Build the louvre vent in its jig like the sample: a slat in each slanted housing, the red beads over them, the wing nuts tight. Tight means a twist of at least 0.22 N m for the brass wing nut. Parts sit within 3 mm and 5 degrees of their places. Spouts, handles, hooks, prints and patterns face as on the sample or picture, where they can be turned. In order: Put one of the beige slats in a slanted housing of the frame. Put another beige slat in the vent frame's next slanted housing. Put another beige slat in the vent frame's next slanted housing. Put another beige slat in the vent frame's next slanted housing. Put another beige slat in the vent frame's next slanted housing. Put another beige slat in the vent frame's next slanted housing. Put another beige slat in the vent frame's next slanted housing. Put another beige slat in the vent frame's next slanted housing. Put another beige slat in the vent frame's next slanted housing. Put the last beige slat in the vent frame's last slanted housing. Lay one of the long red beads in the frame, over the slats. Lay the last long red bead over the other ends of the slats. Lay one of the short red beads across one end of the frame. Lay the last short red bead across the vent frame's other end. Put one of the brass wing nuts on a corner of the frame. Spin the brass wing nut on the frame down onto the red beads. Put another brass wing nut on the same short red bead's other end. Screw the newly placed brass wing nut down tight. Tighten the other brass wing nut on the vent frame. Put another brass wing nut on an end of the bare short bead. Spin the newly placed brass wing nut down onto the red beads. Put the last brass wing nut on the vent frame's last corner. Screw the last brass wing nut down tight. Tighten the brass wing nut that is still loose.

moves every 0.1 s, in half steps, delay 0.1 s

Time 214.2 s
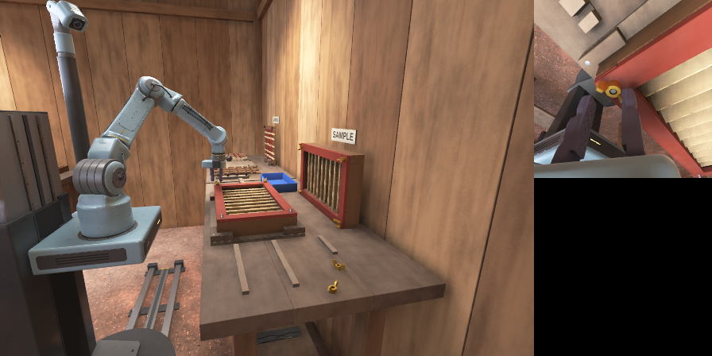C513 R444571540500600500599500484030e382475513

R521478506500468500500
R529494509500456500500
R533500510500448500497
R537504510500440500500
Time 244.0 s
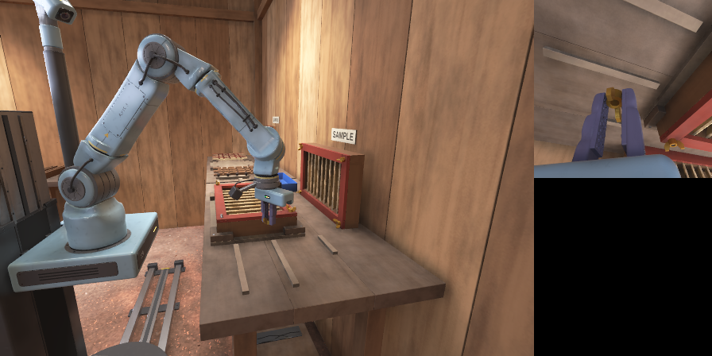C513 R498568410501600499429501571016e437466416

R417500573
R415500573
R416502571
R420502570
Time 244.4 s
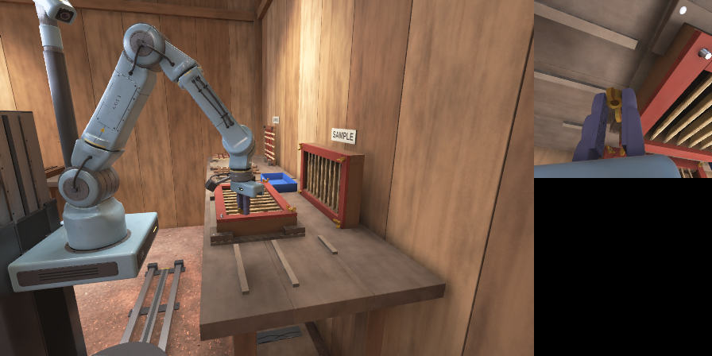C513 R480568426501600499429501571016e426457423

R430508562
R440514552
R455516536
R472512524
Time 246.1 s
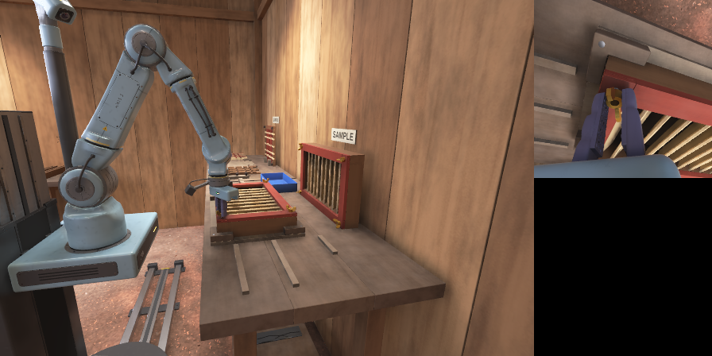C513 R463576441500600500431500572016e421455432

R507504502500596500500
R507504502500598500500
R506504500500580500500
R504504501500558500500
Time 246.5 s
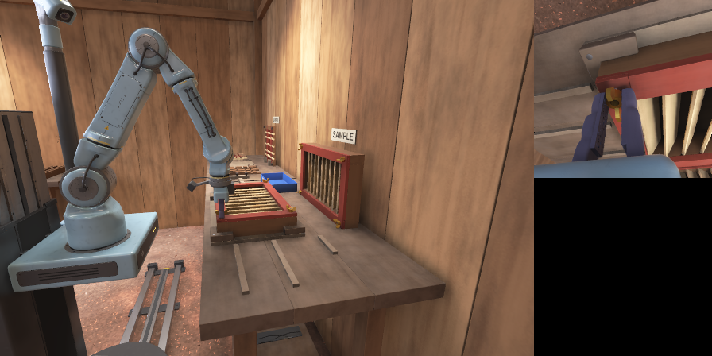C513 R464576441500600500496500600016e421456439

R504502499500532500500
R502502499
hold
hold
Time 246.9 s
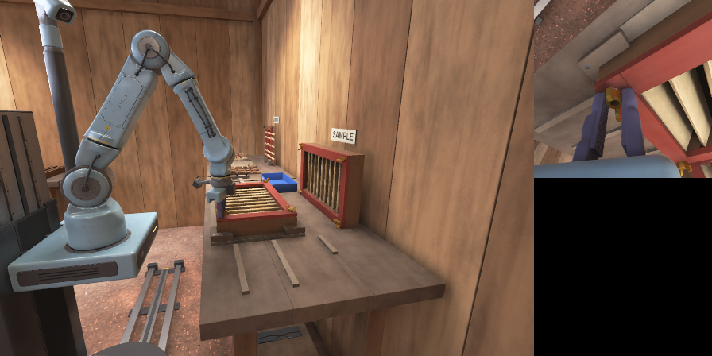C513 R465576441500600500515500599016e421456440

R500500500500500500528
R501498502
R501494504
R504490505
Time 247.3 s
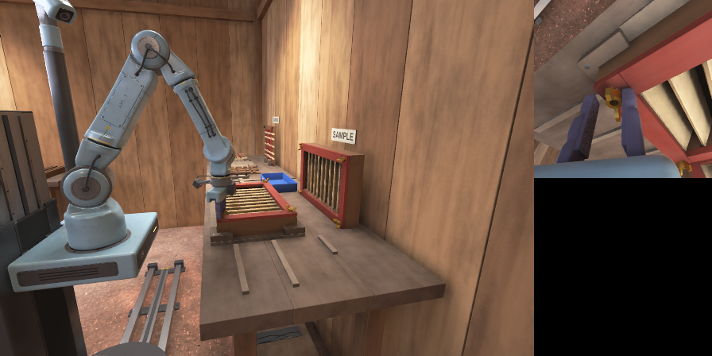C513 R465576442500600500515500599033e420456440

R508488506
R515488501
R520492489500496500500
R519498475500490500500
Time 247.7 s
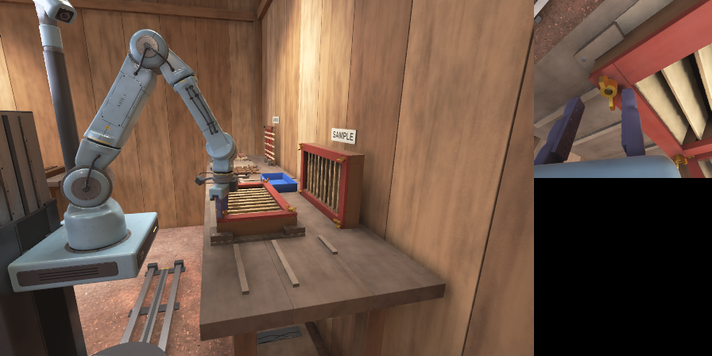C513 R467574442500600500515500599044e419456440

R512500466500488500500
R498500465500490500500
R483500468500490500500
R473500476500488500500
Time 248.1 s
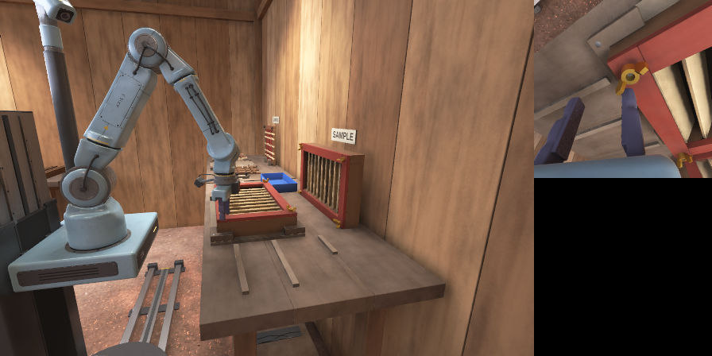C513 R468574435500600500507500600044e421456437

R465500491500488500500
R465502503500490500500
R468502517500490500500
R478500529500488500500
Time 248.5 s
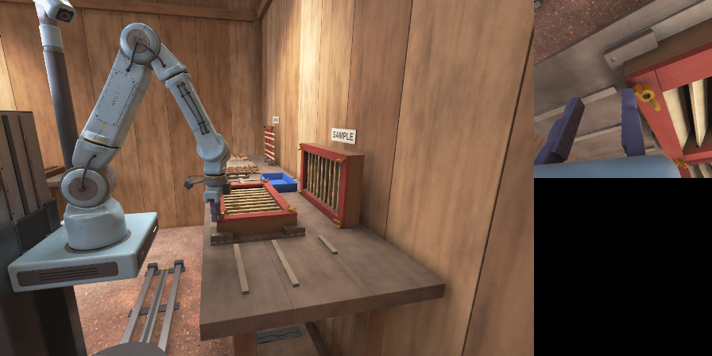C513 R461574434500600500499500600044e418454434

R493500536498488501500
R507500538500488500500
R519500531500488500500
R531500521500490500500
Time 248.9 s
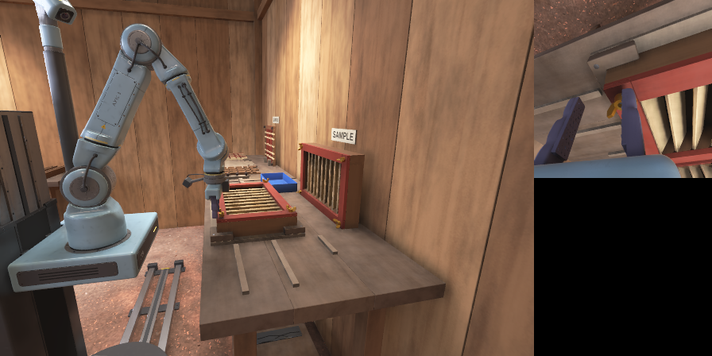C513 R461574441501600500489500599044e416454437

R538502506500490500500
R540500493500488500500
R530500477502488499500
R519500468502490499500
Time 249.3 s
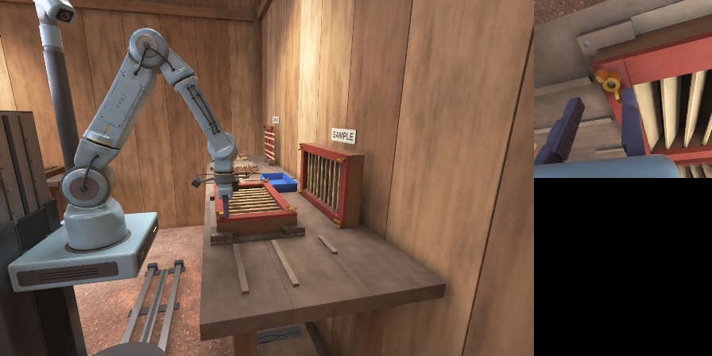C513 R468574442500600499481501598044e420456438

R505500465500490500500
R492500465500488500500
R478500472500488500500
R468500481500490500500
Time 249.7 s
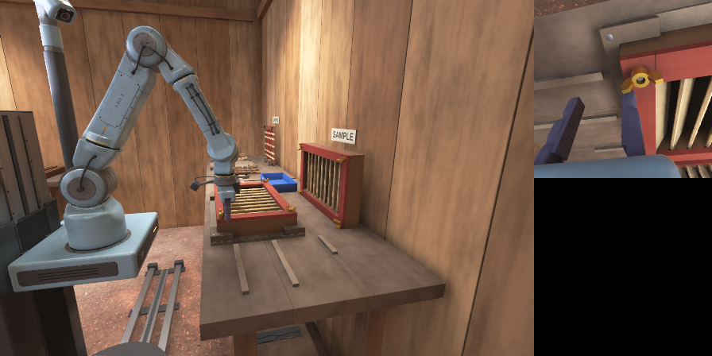C513 R467574434500600500472500596044e421455432

R463502498500490500500
R463500510500490500500
R475500525498488501500
R486500534498488501500
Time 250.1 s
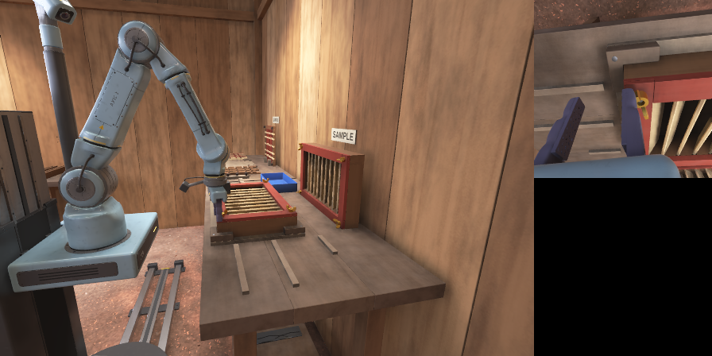C513 R461574435501600500465500594044e418454431

R498502539500488500500
R512502536500488500500
R527500524500490500500
R537500515502490499500
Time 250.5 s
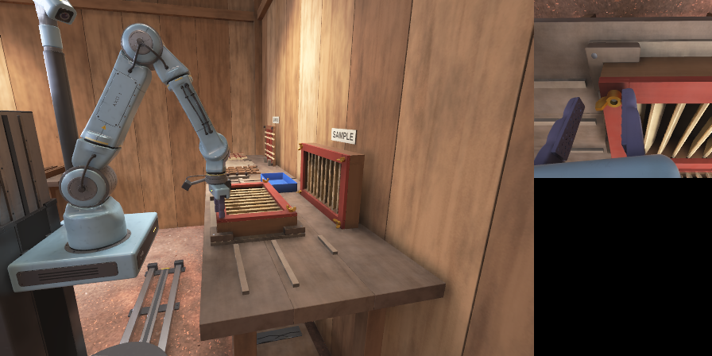C513 R462574442500600499457501590044e418454435

R538500500502490499500
R535500486500488500500
R524500473500488500500
R514500466500490500500
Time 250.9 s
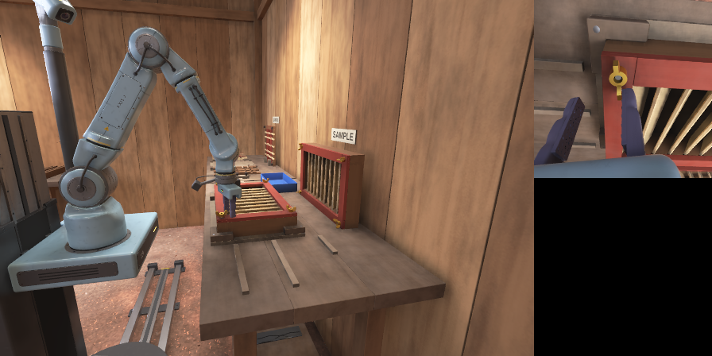C513 R469574441500600500449500586044e422456434

R498500463500490500500
R483500468500488500500
R471500478499488498500
R464500489500490500500
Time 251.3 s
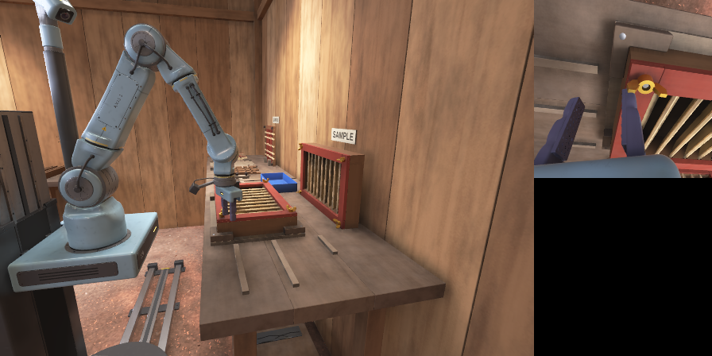C513 R468574434500600500442500582044e422456430

R463500504500490500500
R469500519500490500500
R479502532500488500500
R491502537500488500500
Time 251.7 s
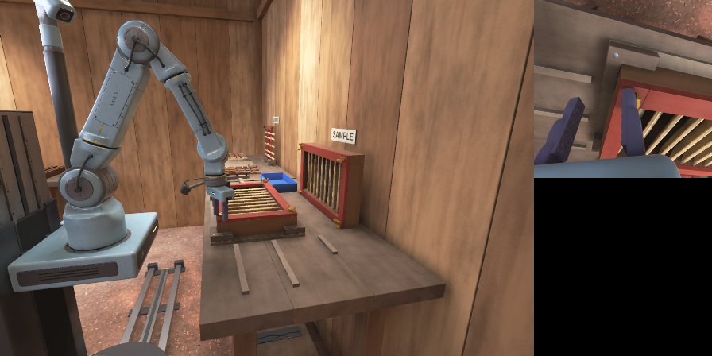C513 R461574436501600500436500577044e418454429

R508500535500488500500
R521500531500488500500
R532500521501488502500
R537500509500490500500e522512509
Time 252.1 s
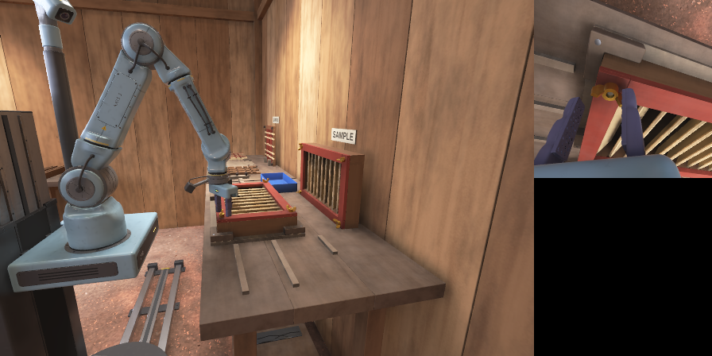C513 R463574443501600500429501571044e419454432

R535500492500490500500
R531500479500488500500
R521500468500488500500
R506502462500490500500
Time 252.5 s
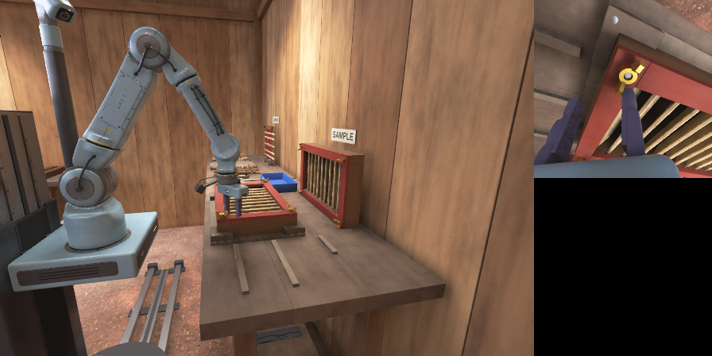C513 R470574440500600500424500565044e423456432

R488500466500490500500
R476500472500490500500
R467500484500488500500
R463500498500488500500
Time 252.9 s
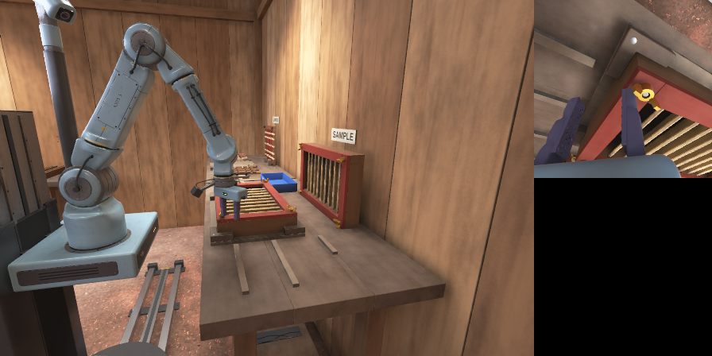C513 R467575434500600500419500558044e423456428

R467500514500490500500
R472500524500490500500
R484500535500488500500
R500500538500488500500
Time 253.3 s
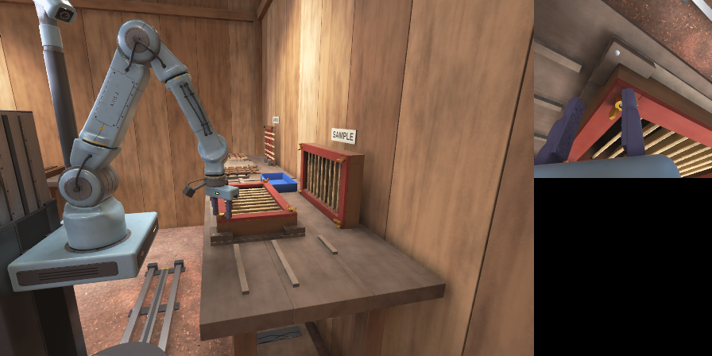C513 R461575437500600500414500551044e419454428

R515502533500488500500
R526502527500490500500
R527500516500492500500
R522500507500494500500
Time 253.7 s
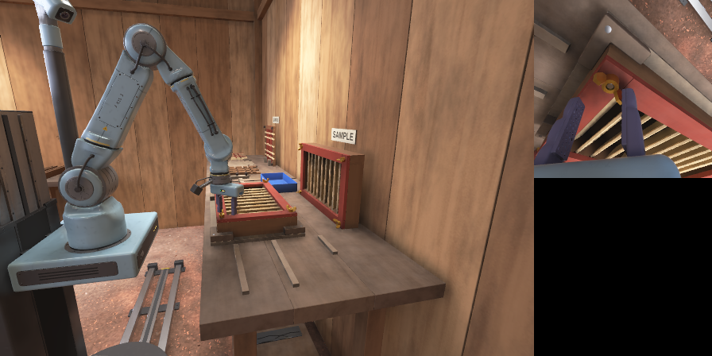C513 R464575444500600499410501544044e421455431

R513500502
hold
hold
hold
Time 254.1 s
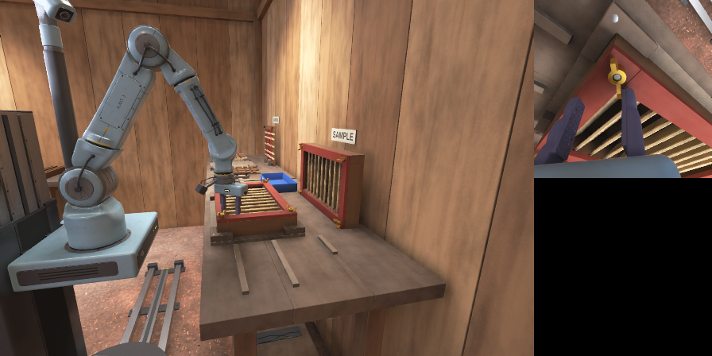C513 R466575444500600499409500542044e423456431

R490500501502500499496
R482502502502500499489
R478506493
R483512482498500501493
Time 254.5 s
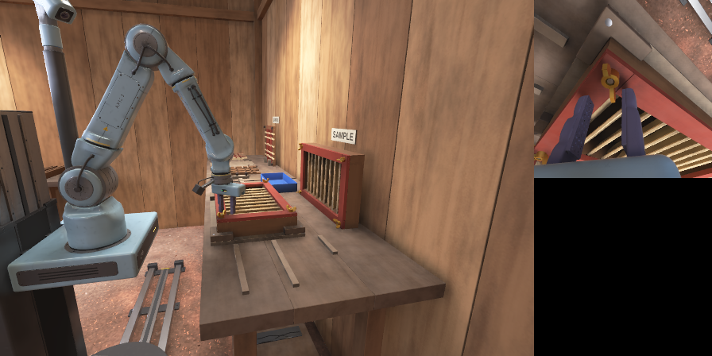C513 R464575444501600500409500542033e422455431

R491512480
R499508484500500500500
R501504489
R501502496500500500474
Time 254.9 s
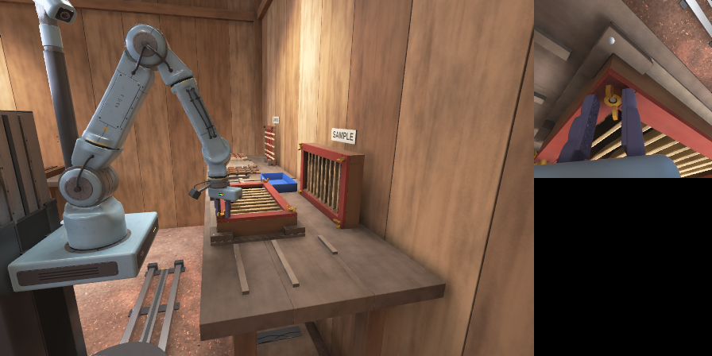C513 R462577440500600500409501542026e422456430

hold
hold
hold
R500500500500506500500
